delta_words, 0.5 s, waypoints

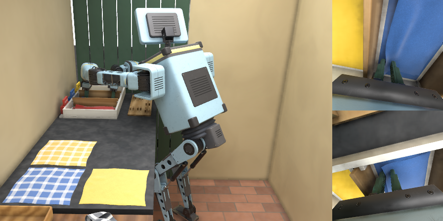R -355 739 2104, -16 99 -1, 2 -1 -100, 16. L -543 736 2103, -14 99 1, 1 1 -100, 16. Base. Camera 1569, 1 36 93, 100 -3 0

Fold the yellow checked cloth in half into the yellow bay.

R up 32 near 1 tipaway 0 L up 32 near 2 tipaway 0 B500500500
